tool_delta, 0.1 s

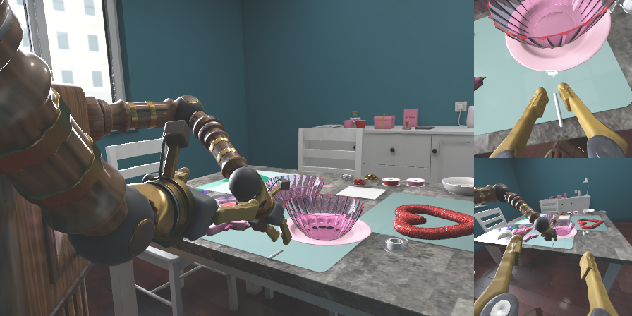R -39 130 498, 36 14 92, 85 36 -39, 100. L 91 347 874, 40 79 47, 77 0 -64, 20. Camera 1152, -1 16 99, 100 5 0

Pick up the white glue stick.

R500500500500500500500 L491499513500500500494
